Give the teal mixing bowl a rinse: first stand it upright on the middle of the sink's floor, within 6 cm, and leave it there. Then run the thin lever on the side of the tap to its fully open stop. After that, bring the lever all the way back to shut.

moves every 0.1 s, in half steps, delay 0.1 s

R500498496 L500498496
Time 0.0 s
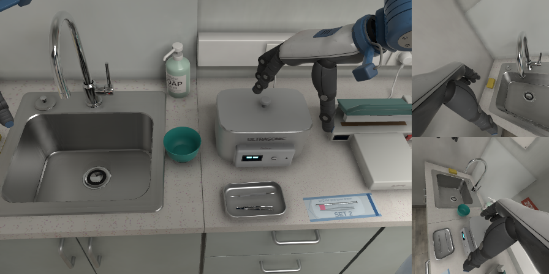C550 R547624375501600500426500567136t521485675i530648677m506649678r482650673l460647646e680555337 L400613366500600500574500433136t521515675i530352677m506351678r482350673l460353646e425594240

R500502496 L500502496
R500514496e496516510 L500516496e501516506
R499532497e496534510 L499532497e501534506
R499546497e496546507 L499548497e501546506
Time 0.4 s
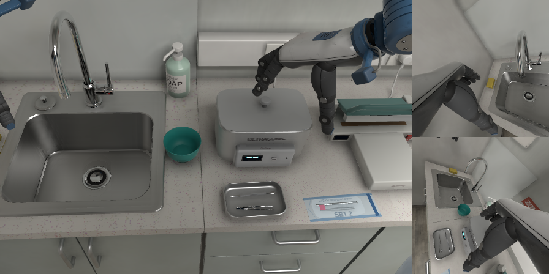C550 R547628375501600500426500567136t521484675i530648677m506649678r482650673l460647646e680559337 L400617366500600500574500433136t521515675i530352677m506351678r482350673l460353646e425598240

R499552497e496546507 L499552497e503546502
R501550498e496544507 L500550496e503544502
R502542497e496542507 L500542496e502542504
R500538496e498540508 L500538496e501540506
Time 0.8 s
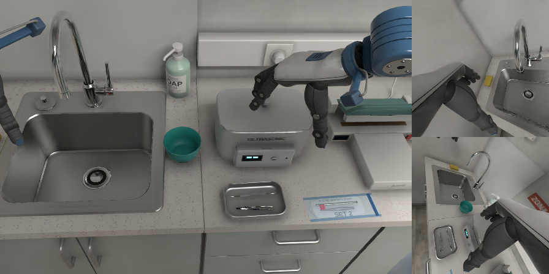C550 R547638375501600500426500567136t521485675i530648677m506649678r482650673l460647646e680569337 L400627366500600500574500433136t521515675i530352677m506351678r482350673l460353646e425607240

R500536496e498540508 L500536496e500538507
R500524496e496534510 L500524496e498532508
hold
hold
